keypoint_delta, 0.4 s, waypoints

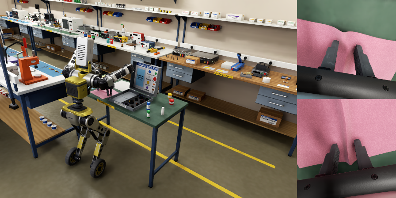R -377 1006 2113, 0 100 0, 68 0 73, 30. L -511 1006 2239, 0 100 0, 69 0 73, 30. Base. Camera 1019, 2 44 90, 100 -5 0

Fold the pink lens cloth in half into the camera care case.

R501503500505500506496500495 L499504500495500496505500506 B500500500
